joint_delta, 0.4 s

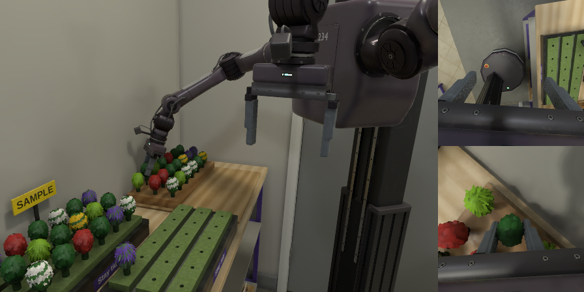R joints 60 70 -91 69 -37 6 77, 529 -507 103, 37 9 -92, 24 -97 0, 37. L joints 157 62 -135 137 -83 31 -159, 332 257 417, 0 0 -100, 72 -70 0, 110. Torso joints 835. Base. Camera 566 690 546, -26 -93 -28, -96 26 2

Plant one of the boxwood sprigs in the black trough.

R564566553652385432554495 L499500500499500500499500 B500500500
